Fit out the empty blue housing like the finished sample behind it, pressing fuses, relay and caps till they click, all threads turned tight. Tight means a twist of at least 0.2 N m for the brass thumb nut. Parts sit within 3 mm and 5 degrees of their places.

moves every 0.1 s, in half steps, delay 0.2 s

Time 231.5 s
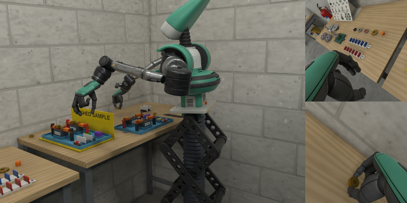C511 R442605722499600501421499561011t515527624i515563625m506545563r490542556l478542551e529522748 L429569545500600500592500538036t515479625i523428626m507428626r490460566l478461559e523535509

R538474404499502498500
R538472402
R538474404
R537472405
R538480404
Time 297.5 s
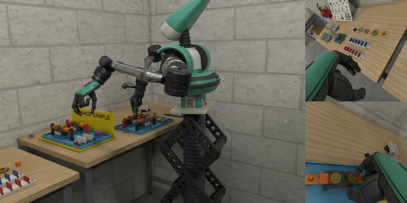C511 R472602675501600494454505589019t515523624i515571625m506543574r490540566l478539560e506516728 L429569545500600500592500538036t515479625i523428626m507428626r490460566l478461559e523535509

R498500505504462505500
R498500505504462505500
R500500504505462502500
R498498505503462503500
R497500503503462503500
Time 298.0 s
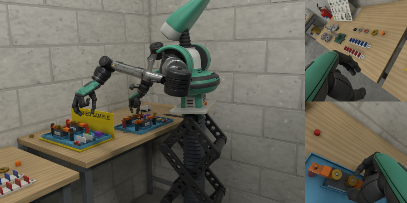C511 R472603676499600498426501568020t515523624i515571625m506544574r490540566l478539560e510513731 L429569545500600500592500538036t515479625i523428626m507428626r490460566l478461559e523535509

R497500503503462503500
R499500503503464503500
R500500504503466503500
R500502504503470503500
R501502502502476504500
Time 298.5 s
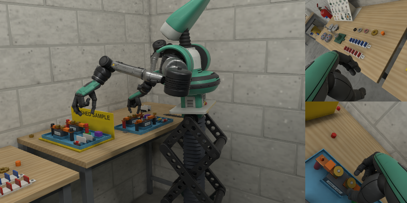C511 R471603677497600501408497539020t515523624i515571625m506544574r490540566l478539560e516509736 L429569545500600500592500538036t515479625i523428626m507428626r490460566l478461559e523535509

R500508500501486502500
R499514503e497504499
R499520503500498500500e491504495
R498520501e492510497
R500514500
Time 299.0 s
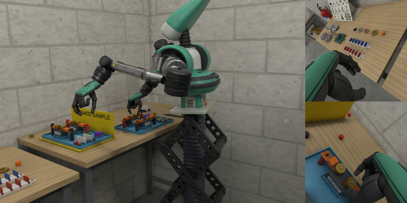C511 R471606677495600501404495528020t515523624i515571625m506544574r490540566l478539560e517509737 L429569545500600500592500538036t515479625i523428626m507428626r490460566l478461559e523535509

hold
hold
hold
R502500499t500502500i500499500
R504500498t500505500i500496500
hold
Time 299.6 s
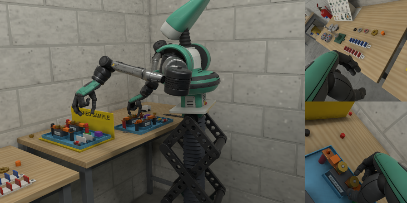C511 R471607677495600501404495528019t515523624i515571625m506544574r490540566l478539560e516511737 L429569545500600500592500538036t515479625i523428626m507428626r490460566l478461559e523535509

Rt500504500i500496500
Rt500503500i500496500
Rt500503500i500496500
Rt500499500i500498500
Rt501513496i502486496m500500499r500500499l501500498
R500500500t503528489i505472489m500500497r500500497
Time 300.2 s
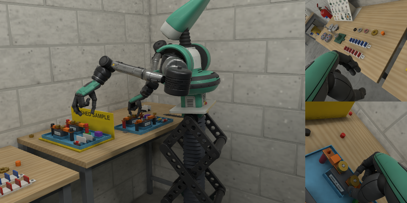C511 R471608677495600501404495528010t515529624i515565625m506543574r490540566l479539560e516511737 L429569545500600500592500538036t515479625i523428626m507428626r490460566l478461559e523535509

R500500500500502500500t504539481i507463481l501500497
R499500498500508500500m500500497r500500497
R499500498500516500500t506537482i501464480m500500497r500500497l501500497
R500498500500520500500t509537482i505464481m500500497r500500497
R501498502500522500500m500500497r500500497l500500498
R503500501500522500500t511537482m500500497r500500497l500500498
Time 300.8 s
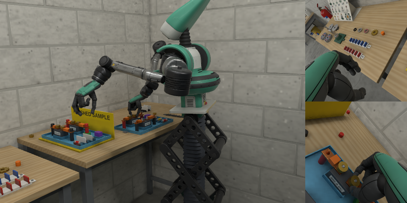C511 R471608677495600502406495535007t511531623i517564625m506544570r490540562l479539556e514512736 L429569545500600500592500538036t515479625i523428626m507428626r490460566l478461559e523535509

R503500501500522500500
R503500501500522500500m500500497r500501498l500501498
R501500502502522499500
R502500499502522499500
R502500499500522500500t509538481m500501498r500501499l500501499
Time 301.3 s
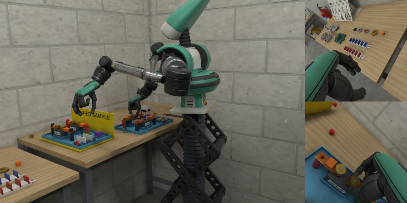C511 R471608677496600503416495554008t513531624i516564625m506544565r490540558l479540552e510515732 L429569545500600500592500538036t515479625i523428626m507428626r490460566l478461559e523535509

R503500501500522500500
R503500501500520500500
R503500501500516500500t510538481i507465482r499501499l500501499
R503500501500510500500
R503500501500508500500
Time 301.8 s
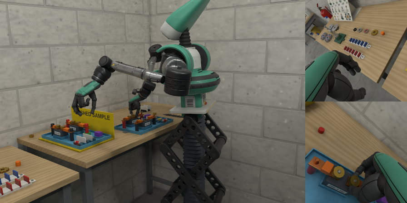C511 R471608677496600503427495568008t513531623i516564625m506545563r490542557l478541551e508518730 L429569545500600500592500538036t515479625i523428626m507428626r490460566l478461559e523535509

R503500501500508500500
R503500501500508500500
R503500501500508500500
R503500501500508500500
R503500501500508500500
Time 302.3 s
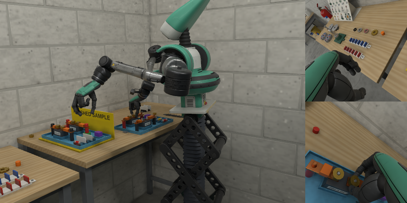C511 R471608677497600504431495573008t514531624i515564625m506545563r490542556l478542551e507519729 L429569545500600500592500538036t515479625i523428626m507428626r490460566l478461559e523535509

R503500501500508500500
R503500501500508500500
R503500501500508500500
R503500501500508500500
R503500501500508500500t511538481r500501499
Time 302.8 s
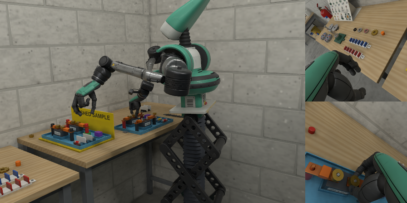C511 R471608677497600504436495577008t514531624i515564625m506545563r490542556l478542551e506520728 L429569545500600500592500538036t515479625i523428626m507428626r490460566l478461559e523535509

R503500501500508500500
R503500501500508500500
R502500499500508500500
R502500499500508500500
R502500499500508500500
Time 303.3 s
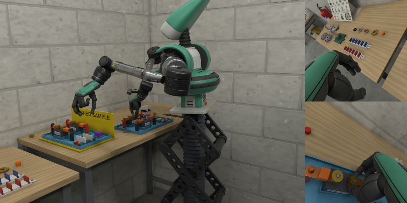C511 R471608677497600504442495581008t514531624i515564625m506545563r490543556l478542551e505521727 L429569545500600500592500538036t515479625i523428626m507428626r490460566l478461559e523535509

R502500499500508500500
R502500499500508500500
R503500501500508500500
R503500501500508500500
R502500499500508500500
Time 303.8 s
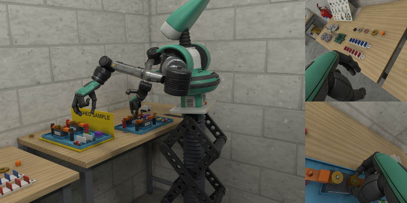C511 R471608677497600504447495585008t514531624i515564625m506545563r490543556l478542551e504522726 L429569545500600500592500538036t515479625i523428626m507428626r490460566l478461559e523535509

R502500499500508500500
R502500499500508500500
R502500499500508500500
R500500500500498500500
hold
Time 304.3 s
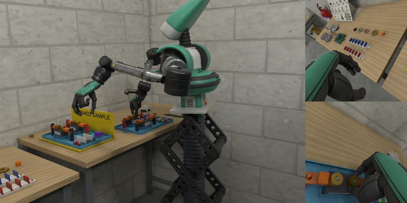C511 R471608677498600504453495588008t514531624i515564625m506545563r490543556l478542551e504523725 L429569545500600500592500538036t515479625i523428626m507428626r490460566l478461559e523535509

Rt512538481
hold
hold
R502498499500506500500
R502498499500512500500
R502500499500514500500
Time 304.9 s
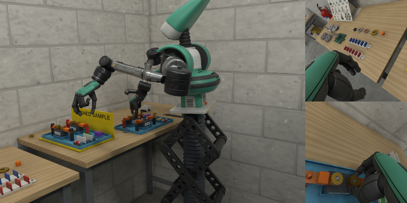C511 R471608677498600504451495587008t514531624i515564625m506545563r490543556l478542551e504522726 L429569545500600500592500538036t515479625i523428626m507428626r490460566l478461559e523535509

R502500499500514500500
Rt513538480
hold
hold
Rt507521493i503481493
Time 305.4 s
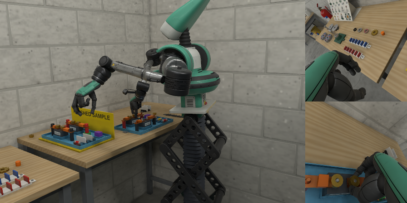C511 R471608677498600504458495591008t514531623i515564625m506545563r490543556l478542551e503523725 L429569545500600500592500538036t515479625i523428626m507428626r490460566l478461559e523535509

Rt499500500i500499500
Rt500499500i500501500
Rt500498500i500501500
Rt501498500i500501500
Rt501497500i500501500
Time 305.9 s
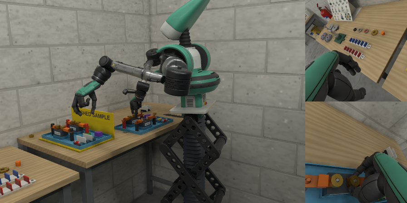C511 R471608677498600504458495591012t513529624i515567625m506545563r490543556l478542551e503524725 L429569545500600500592500538036t515479625i523428626m507428626r490460566l478461559e523535509

Rt501492500i500506500m500499504r500499504l500498503
Ri500508500m500498507l500499503
Rt501496501i500505500m500498507r500498507l501498505
Ri500499500m500500506r500499504
Ri500498500m500501505r500500502l500500503
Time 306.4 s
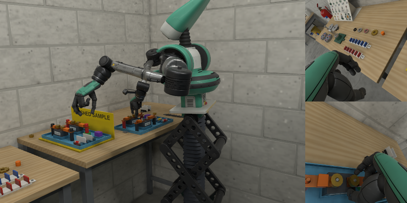C511 R471608677498600504459495591022t514521624i515574625m506542570r490541561l478540555e503524725 L429569545500600500592500538036t515479625i523428626m507428626r490460566l478461559e523535509

Rr500500502l500500503
Rr500500502l500500502
Rr500500502
Rr500500502l501500501
hold
R497498499500494500500
R493498494500480500500l500499501
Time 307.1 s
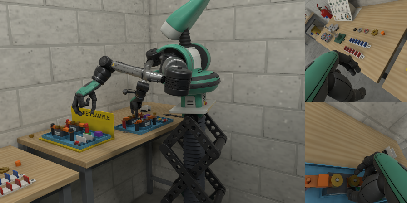C511 R471608677498600504459495591022t515521625i515573625m506543574r490541565l479540559e503524725 L429569545500600500592500538036t515479625i523428626m507428626r490460566l478461559e523535509

R492500490500468500500
R492500490500464500500
R492500490500466500500
R491498489501466502500
R491498489501466502500
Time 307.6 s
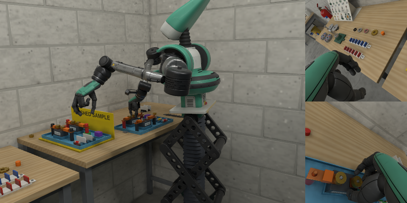C511 R469608675497600504439495579022t515521625i515573625m506543574r490541566l479539560e504520726 L429569545500600500592500538036t515479625i523428626m507428626r490460566l478461559e523535509

R491500489500466500500
R491500489500466500500
R491498489498466501500
R492498490498466501500
R492500490500466500500
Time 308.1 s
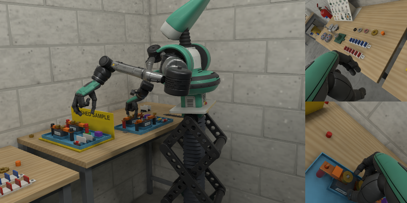C511 R467608672496600503416495554022t515521625i515573625m506543574r490541566l479539560e506516728 L429569545500600500592500538036t515479625i523428626m507428626r490460566l478461559e523535509

R491500489500466500500
R492498490500466500500
R494498492500472500500
hold
hold
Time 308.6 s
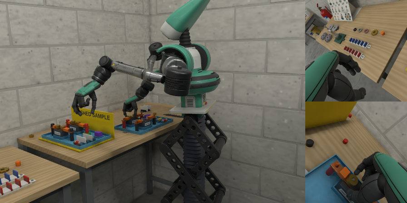C511 R464607669495600502404495527022t515521625i515573625m506543574r490541566l479539560e509513730 L429569545500600500592500538036t515479625i523428626m507428626r490460566l478461559e523535509

hold
R499500498t501506500i500495500
R499502498
Rt500506500i500495500
R500500500t500505500i500495500
Rt500505500i500495500
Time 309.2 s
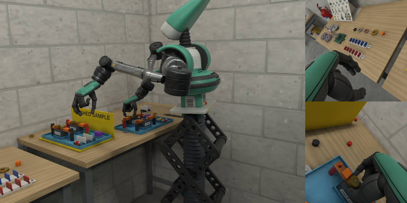C511 R464608668495600502404495526015t515526625i515569625m506543574r490541566l479539560e509513730 L429569545500600500592500538036t515479625i523428626m507428626r490460566l478461559e523535509

Rt500500499i500495500
Rt501508498i501492498l500500499
Rt502524491i503478491m500500497r500500498l501500498
Rt504538483i506466483r500500497l501500497
Rt505541480i508463480m500500497
R500498500500508500500m500500497r500500497l501500497
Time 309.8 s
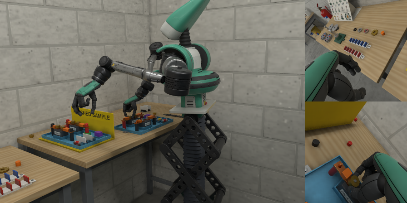C511 R464608668495600502404495526009t515530624i515564625m506544572r490541565l479539559e509513730 L429569545500600500592500538036t515479625i523428626m507428626r490460566l478461559e523535509

R500498500500516500500m500500497r500500497
R500498500500520500500m500500497l501500498
R500498500500522500500m500500497r500500497l500500498
R500498500500522500500
R502498499500522500500m500500497r500501497l500501498
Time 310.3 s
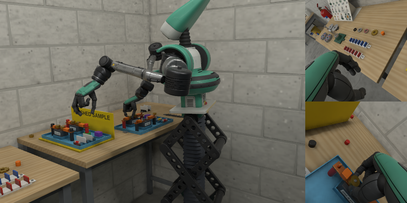C511 R464608668496600502408495539008t513531624i515564625m507544567r490540560l479539555e507515728 L429569545500600500592500538036t515479625i523428626m507428626r490460566l478461559e523535509

R503498501500522500500
R501498502500522500500m500500497l500501498
R501498502500522500500
R503498501500520500500t512540480m500501498r499501499l500501499
R503498503500516500500
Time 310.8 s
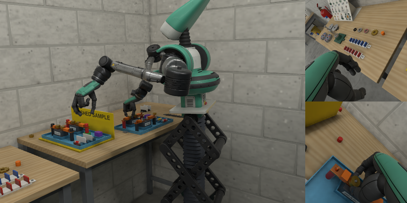C511 R464608668496600502417495556008t509531624i516563625m507544563r490541557l479540552e504518725 L429569545500600500592500538036t515479625i523428626m507428626r490460566l478461559e523535509

R503498503500512500500
R503498503502508499500t513540480r500501499l500501500
R503498501502508499500
R503498501500508500500
R503498503500508500500
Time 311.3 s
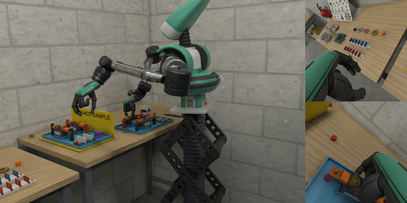C511 R464608668496600503423495564008t510531624i516563625m507545562r490542556l478542551e502519723 L429569545500600500592500538036t515479625i523428626m507428626r490460566l478461559e523535509

R503498503500508500500t514540480i507464481
R503498501500508500500
R503498501500508500500
R503500501500508500500
R503500501500508500500
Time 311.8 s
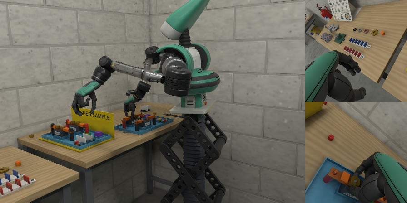C511 R464608668496600503427495568008t511531624i516563625m507545562r490543556l478542551e502520722 L429569545500600500592500538036t515479625i523428626m507428626r490460566l478461559e523535509

R503498501500508500500
R503498501500508500500t514540479
R503498501500508500500
R503498501500508500500
R503498501500508500500
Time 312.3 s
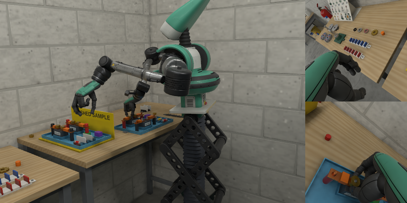C511 R464608668496600503432495573008t511531624i516564625m507545562r490543556l478542551e501521721 L429569545500600500592500538036t515479625i523428626m507428626r490460566l478461559e523535509

R500500500500500500500t515540479
hold
R503498501
hold
hold
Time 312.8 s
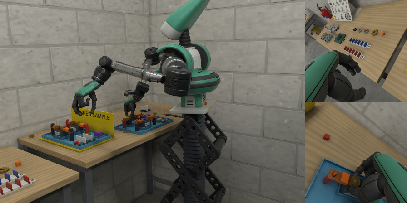C511 R464608668496600504432495573008t512531624i516564625m507545562r490543556l478542551e501521721 L429569545500600500592500538036t515479625i523428626m507428626r490460566l478461559e523535509

Rt513535483i505468485
Rt506516496i502486496
R500498500t500499500i499500500
Ri499501500
Rt500499500i499501500
Rt501499500i500501500
Rt501496500i500504500m500500501r500500501
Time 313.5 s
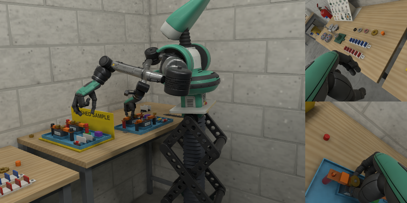C511 R464608668496600503433495574013t512528624i516566626m507545562r490543556l478542551e501521721 L429569545500600500592500538036t515479625i523428626m507428626r490460566l478461559e523535509

Rt502489500i500510500m500499505r500499504l500500503
Rt502491500m500498507l500499504
Rt502495500i500504500m500498508r500498506l501497504
Rt501500500i499499500m500500506r500499505l501498504
Rm500501504r500499505l501499504
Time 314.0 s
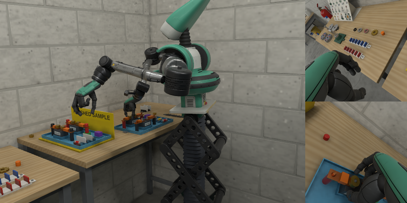C511 R464608668496600503433495574026t514519624i516576626m507543569r490541561l478540555e501521721 L429569545500600500592500538036t515479625i523428626m507428626r490460566l478461559e523535509

Rm500501503r500500502
Rr500500502
Rl500500501
R500496500
R500490500
R500482500
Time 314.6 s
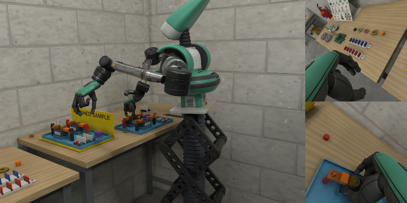C511 R464607668496600503433495574024t515520624i515574626m507544574r490540566l478539559e501521721 L429569545500600500592500538036t515479625i523428626m507428626r490460566l478461559e523535509

R501476502
R503470507500498500500
R504466516
R505466539500494500500
R510470567499488498500
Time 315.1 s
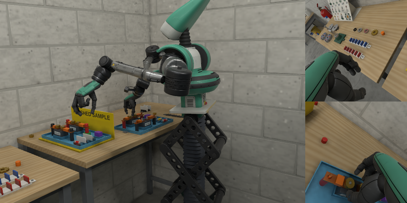C511 R465601670496600503432495573024t515520624i515574626m507544574r490540566l478539559e503517724 L429569545500600500592500538036t515479625i523428626m507428626r490460566l478461559e523535509

R516472586499486498500
R519470594499484498500
R518470596499484498500
R516470597499484498500
R517470595499484498500
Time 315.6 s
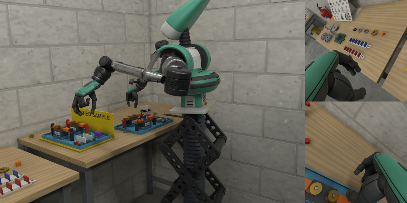C511 R469592694497600502422497563024t515520624i515574626m507544574r490540566l478539559e524509743 L429569545500600500592500538036t515479625i523428626m507428626r490460566l478461559e523535509

R518470596499484498500e636524557
R518470596499484498500e641552548
R517470599499484498500
R518468601499484498500
R518470596499484498500
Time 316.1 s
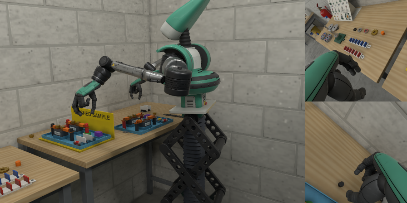C511 R473584719499600500414499551024t515520624i515574626m507544574r490540566l478539559e559516756 L429569545500600500592500538036t515479625i523428626m507428626r490460566l478461559e523535509

R517472588502484499500
R513476579502486499500
R511480563499490498500
R508486546499492498500
R504492524
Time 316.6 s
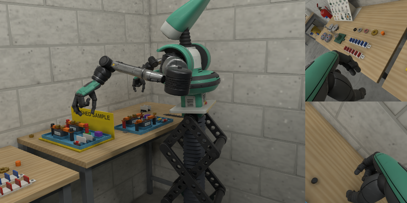C511 R477578739500600499408500540024t515520624i515574626m507544574r490540566l478539559e580524755 L429569545500600500592500538036t515479625i523428626m507428626r490460566l478461559e523535509

R501496508
hold
R500500500
hold
B500500497
B500501489
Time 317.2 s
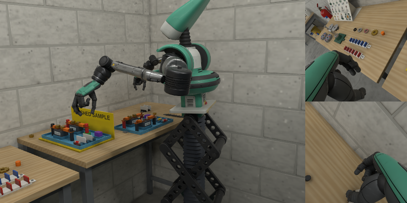C511 R477577741500600500408500539024t515520624i515574626m507544574r490540566l478539559e582525755 L429569545500600500592500538036t515479625i523428626m507428626r490460566l478461559e523535509

B499501480
B499502471
B499502462
B499503454
B499504446
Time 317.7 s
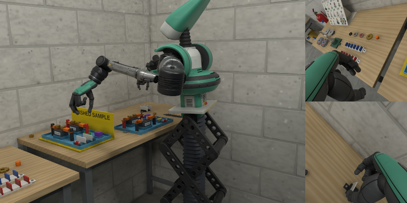C511 R488577747500600500412500548024t515520624i515574626m507544574r490540566l478539559e592525751 L421569557500600500596500529036t515479625i523428626m507428626r490460566l478461559e513535510

B499504440
B498504433
B498504428
B498505423
B498505420
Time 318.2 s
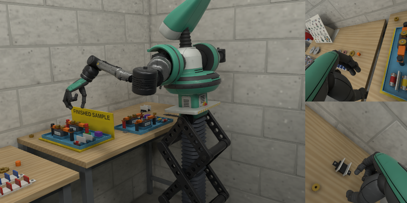C511 R514577755500600500424500565024t515520624i515574626m507544574r490540566l478539559e619525735 L408569583500600500600500508036t515479625i523428626m507428626r490460566l478461559e487535519

B498506418
B498506416
B498506416
B498505417
B498505419
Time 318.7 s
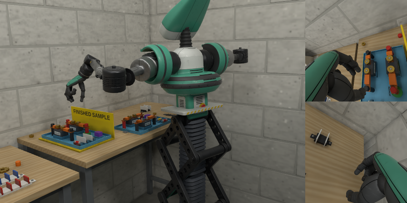C511 R552577757500600500447500585024t515520624i515574626m507544574r490540566l478539559e646525707 L400569624500600500597500478036t515479625i523428626m507428626r490460566l478461559e456534540

B498505421
B499505424
B499505429
B498504435
B498504442
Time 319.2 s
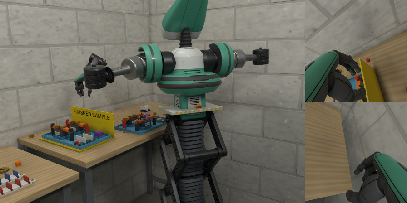C511 R590577747500600500475500597024t515520624i515574626m507544574r490540566l478539559e664525673 L405569667500600500586500449036t515479625i523428626m507428626r490460566l478461559e434534567

B499503449
B499503456
B499502465
B499502474
B500501483
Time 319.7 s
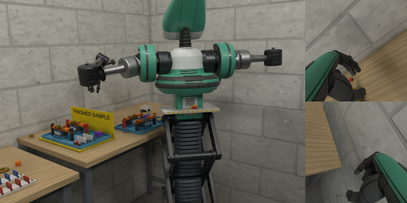C511 R609577736500600500492500600024t515520624i515574626m507544574r490540566l478539559e669525650 L413569688500600500577500436036t515479625i523428626m507428626r490460566l478461559e424534587

B500500491
hold
hold
hold
hold
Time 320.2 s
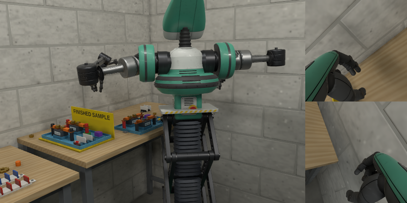C511 R611577735500600500494500600024t515520624i515574626m507544574r490540566l478539559e670525646 L414569691500600500575500434036t515479625i523428626m507428626r490460566l478461559e423534590

L511506513500508500500t500495500i500505500m500506500
L524512528500516500500t500494500i500506500
L539520545500524500500t500494500i500506500m500506500
L550526557500532500500t500495500i500506500m500506500
L558532566500536500500t500495500
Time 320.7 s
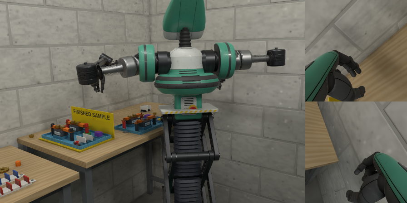C511 R611577735500600500494500600024t515520624i515574626m507544574r490540566l478539559e670525646 L420572698500600500566500425024t515473625i523434626m507434626r490460566l478461559e421533594

L559532570500538500500t500497499i500502499m500503499
L559532570500538500500t501490497i500505498m499505497r500500498l501500499
L561532570502540500500t500499500i500501500m500501500r500500501l501500500
L561532570502540500500m500499501r500500501
L561532570502538500500r500500501l500500501
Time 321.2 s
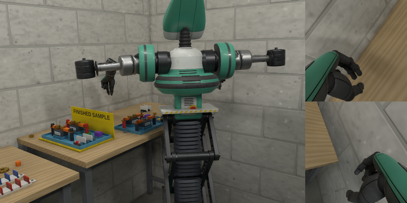C511 R611577735500600500494500600024t515520624i515574626m507544574r490540566l478539559e670525646 L434580715499600499539499408010t516465623i524440624m506440624r490460565l479461559e416529611

L561532570502538500500m500499500
L559532570500540498500
L559532570500540498500
L559532570502538500500
L561530570502538500500e516488587
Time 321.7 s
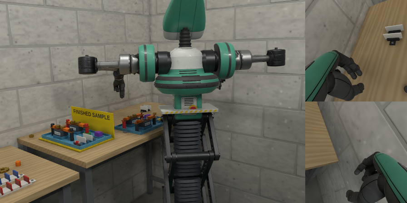C511 R611577735500600500494500600024t515520624i515574626m507544574r490540566l478539559e670525646 L452590735499600499500499400015t515468624i523439625m506438625r490460566l479461560e415527633

L561530570502538500500e524492588
L559530572504538500500e528496584
L559534570502540500500
L557534572502540500500
L559534572502538500500
